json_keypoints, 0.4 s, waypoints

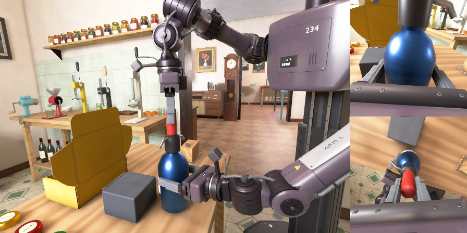R 615 -65 1030, 0 0 -100, -45 -89 0, 28. L 614 -64 858, 41 -91 -9, -91 -41 0, 90. Base. Camera 824 367 1126, -45 -87 -19, -89 46 -4
{"right": {"points": [614.3, -64.8, 1149.8, 625.5, -43.5, 1029.8, 603.7, -86.5, 1029.9]}, "left": {"points": [564.3, 44.9, 868.2, 564.1, -86.6, 857.7, 663.7, -41.2, 857.9]}, "base": [0.0, 0.0, 0.000]}

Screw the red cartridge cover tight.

{"right": {"points": [614.5, -65.6, 1150.1, 627.5, -37.4, 1030.0, 601.8, -94.2, 1030.1]}, "left": {"points": [564.2, 44.9, 868.8, 568.7, -84.5, 857.6, 659.3, -43.0, 858.2]}, "base": [0.3, 0.2, 0.000]}
